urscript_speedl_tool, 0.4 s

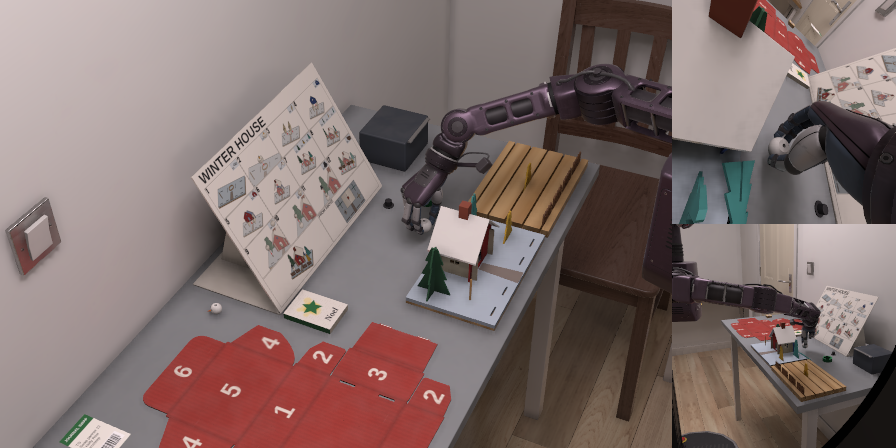R 111 1198 1466, 0 100 0, -80 0 -61, 21, tips 13 22 105, 21 54 106, 5 56 105, -9 34 51, -18 33 46. Base. Camera 1242, -3 63 78, 100 5 0

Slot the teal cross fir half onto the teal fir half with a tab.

speedl(in_tool([0.020, 0.069, 0.041, 0.00, 0.00, 0.00]), a=5)
rq_move(235)
set_thumb([0.000, 0.000, 0.000])
set_index([0.000, 0.000, 0.000])
set_middle([0.000, 0.000, 0.000])
set_ring([0.000, 0.000, 0.000])
set_little([0.000, 0.000, 0.000])
set_base([0.000, 0.000, 0.000])
